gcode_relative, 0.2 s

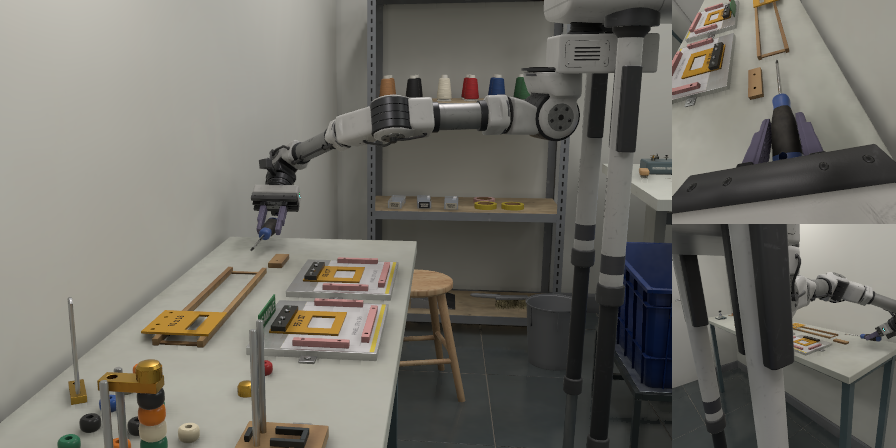R 876 76 47, 2 80 -60, 100 -2 0, 33. Base. Camera 486 1750 425, 13 -97 -21, -99 -14 -1

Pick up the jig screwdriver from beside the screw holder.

G91 G1 X-13.8 Y23.3 Z30.4 A-6.3 B0.6 C-11.2 S0.0
